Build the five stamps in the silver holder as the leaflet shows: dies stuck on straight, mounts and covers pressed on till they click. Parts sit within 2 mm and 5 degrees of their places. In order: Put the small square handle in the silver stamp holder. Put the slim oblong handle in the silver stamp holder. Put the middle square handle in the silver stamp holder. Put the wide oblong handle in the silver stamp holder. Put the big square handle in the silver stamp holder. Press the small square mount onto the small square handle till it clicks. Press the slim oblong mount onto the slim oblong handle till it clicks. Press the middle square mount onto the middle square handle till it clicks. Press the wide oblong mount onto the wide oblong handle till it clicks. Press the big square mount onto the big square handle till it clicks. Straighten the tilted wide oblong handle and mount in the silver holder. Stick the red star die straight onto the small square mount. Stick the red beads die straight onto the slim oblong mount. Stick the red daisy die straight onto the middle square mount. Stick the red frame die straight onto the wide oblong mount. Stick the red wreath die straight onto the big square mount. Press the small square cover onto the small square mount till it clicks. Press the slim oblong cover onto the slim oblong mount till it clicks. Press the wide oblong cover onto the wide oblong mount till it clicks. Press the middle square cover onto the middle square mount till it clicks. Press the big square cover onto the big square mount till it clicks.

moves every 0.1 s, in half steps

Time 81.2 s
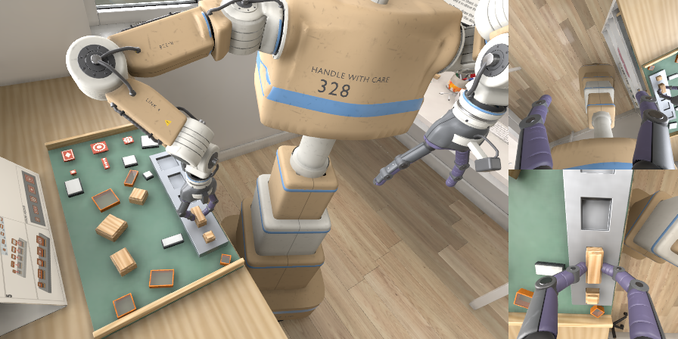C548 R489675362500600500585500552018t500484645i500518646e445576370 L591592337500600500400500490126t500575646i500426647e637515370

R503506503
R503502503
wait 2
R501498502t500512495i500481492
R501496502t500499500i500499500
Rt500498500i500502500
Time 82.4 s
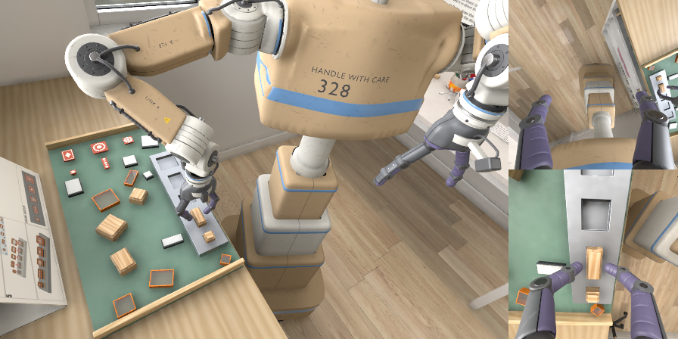C548 R489673363500600500586500551033t500475646i500525646e444575371 L591592337500600500400500490126t500575646i500426647e637515370

R467468515500520500500t500490500i500509500
R442476523500530500500
R422488531500536500500
R411496536501536502500
R403504539501536502500
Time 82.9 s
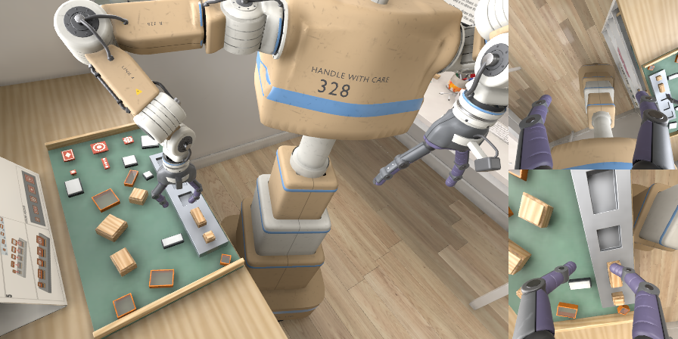C548 R473669368500600500596500527051t500465646i500534646e434569391 L591591337500600500400500490126t500575646i500426647e637515370

R403508537500536500500
R406512535500536500500e493486591
R413512535500536500500e497490574
R428512529498534501500e501494556
R447510523499530503500e504496531
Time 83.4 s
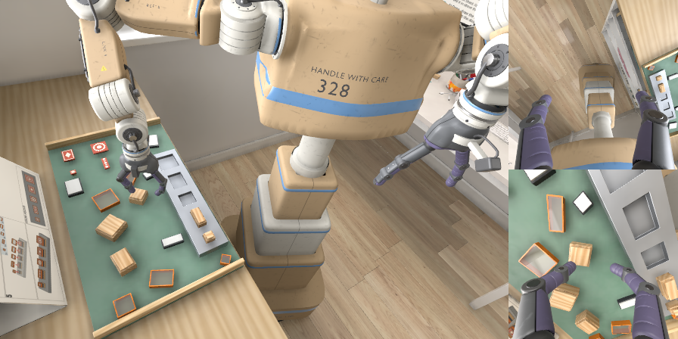C548 R449672377501600500600499495052t500465646i500534646e432566414 L591592337500600500400500490126t500575646i500426647e637515370

R471506514501520502500e501500513
R489500504501512502500
hold
hold
hold
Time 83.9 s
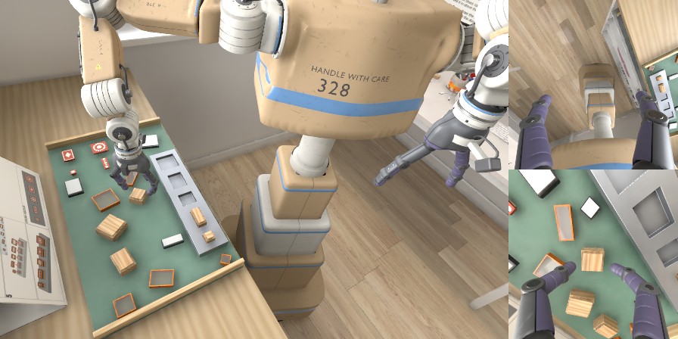C548 R445673378500600500599500485052t500465646i500534646e432566416 L591592337500600500400500490126t500575646i500426647e637515370

R503508501
R502520499
R500524500
R501520502
R501514504
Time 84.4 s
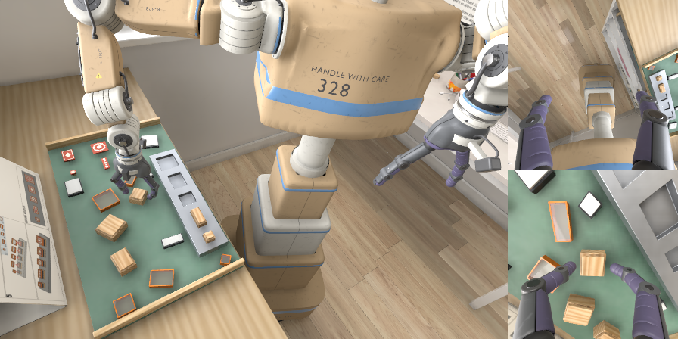C548 R445678378500600500599500485052t500465646i500534646e432567411 L591592337500600500400500490126t500575646i500426647e637515370

R501506504
hold
hold
Rt500504500i500495500
hold
Rt500504500
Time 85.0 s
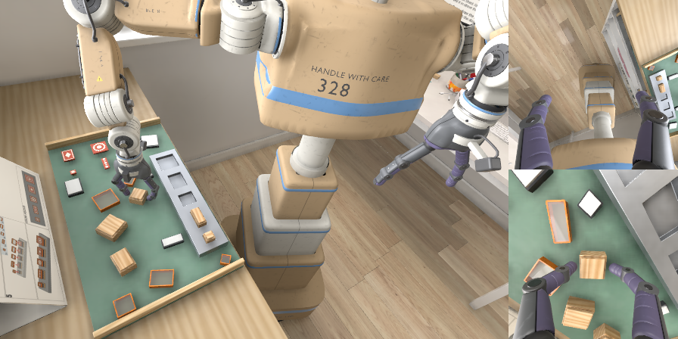C548 R445680378500600500599500485047t500468646i500531646e432567411 L591592337500600500400500490126t500575646i500426647e637515370

Rt500504500i500496500
Rt500504500i500496500
Rt500504500i500496500
Rt500504500i500496500
Rt500499500i500499500
Rt500509498i500487497
Rt500518494i500473490
Rt500526490i500463483
R503490501
